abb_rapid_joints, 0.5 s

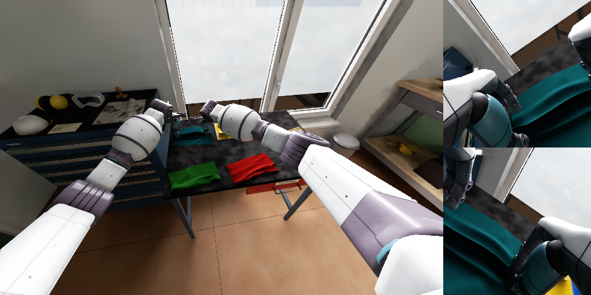R joints 89 19 -71 64 37 -61 49, 955 -48 820, 0 0 -100, 100 0 0, 0, tips 21 39 153, 29 58 153, 6 59 153. L joints 78 19 -44 67 28 -68 30, 959 134 845, 0 0 -100, -100 1 0, 44, tips 21 -26 153, 30 -90 155, 5 -91 154. Torso joints 465. Base. Head -10 45. Camera 203 -14 1427, 70 -12 -71, -17 -99 0
T_ROB_R: MoveAbsJ [88.7,19.0,-70.9,63.6,36.9,-60.9,48.8], vmax, fine, tool0;
T_ROB_R: g_MoveTo 0.0;
T_ROB_R: Set_thumb [21.2,38.6,152.6];
T_ROB_R: Set_index [29.1,58.4,153.5];
T_ROB_R: Set_middle [6.1,58.9,153.3];
T_ROB_L: MoveAbsJ [77.8,19.2,-44.2,66.8,27.5,-67.9,30.3], vmax, fine, tool0;
T_ROB_L: g_MoveTo 43.8;
T_ROB_L: Set_thumb [21.1,-26.0,153.4];
T_ROB_L: Set_index [29.7,-89.7,154.9];
T_ROB_L: Set_middle [5.4,-90.7,154.3];
Set_torso [464.8];
Set_base [0.0,0.0,0.0];
Set_head [-9.9,45.1];

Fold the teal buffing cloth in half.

T_ROB_R: MoveAbsJ [88.5,18.9,-71.0,63.4,36.6,-60.5,49.0], vmax, fine, tool0;
T_ROB_R: Set_thumb [22.3,46.7,150.4];
T_ROB_R: Set_index [28.9,53.7,151.6];
T_ROB_R: Set_middle [5.7,57.9,153.0];
T_ROB_L: MoveAbsJ [77.2,19.1,-44.2,66.1,27.2,-66.9,30.2], vmax, fine, tool0;
T_ROB_L: g_MoveTo 43.6;
T_ROB_L: Set_thumb [21.6,-25.1,153.8];
T_ROB_L: Set_index [29.3,-90.3,155.3];
T_ROB_L: Set_middle [5.5,-90.8,154.2];
Set_base [0.1,-0.1,0.0];
Set_head [-9.8,45.0];
